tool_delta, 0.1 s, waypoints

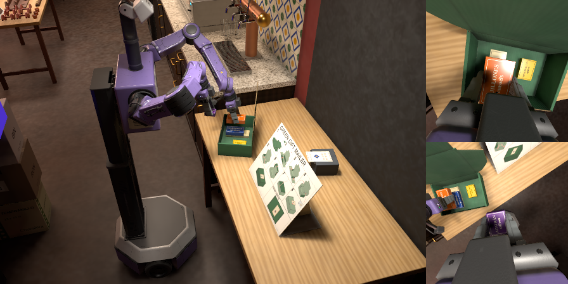R -38 956 1429, 26 96 -5, -18 0 -98, 38. L 97 1160 1657, 27 96 -4, -15 0 -99, 57. Base. Camera 1279, -2 62 78, 100 3 0

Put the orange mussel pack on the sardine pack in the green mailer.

R500493512500500500492 L496500517501500501491
